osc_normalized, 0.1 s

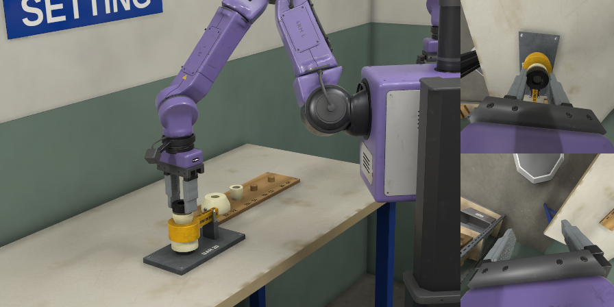R 351 -78 283, 0 0 -100, 0 100 0, 94. L 84 551 123, 0 0 -100, 71 71 0, 41. Base. Camera -1397 468 697, 95 -1 -30, -3 -100 -4

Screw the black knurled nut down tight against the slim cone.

[0.000, 0.000, 0.000, 0.000, 0.000, 0.000, -1.00, 0.000, 0.000, 0.000, 0.000, 0.000, -0.012, -0.14, 0.000, 0.000, 0.000]
